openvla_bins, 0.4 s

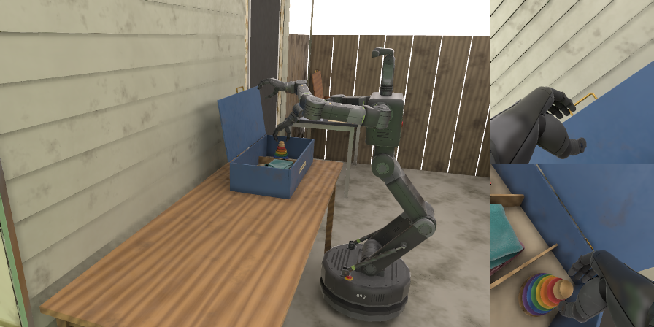R 238 -152 2476, 2 89 45, -100 0 4, 48, tips 15 15 125, 21 78 126, 4 79 126, -12 79 122, -27 81 109. L 105 -408 2188, -74 49 45, 57 82 4, 50, tips 15 -14 125, 21 -79 125, 4 -79 125, -13 -80 121, -27 -82 109. Base. Camera 1572, 1 -95 -31

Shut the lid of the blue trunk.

145 102 118 115 125 129 128 128 128 128 128 128 128 128 128 128 128 128 128 128 128 128 128 128 128 128 128 128 133 128 128 128 128 128 128 128 128 128 128 128 128 128 128 128 128 128 128
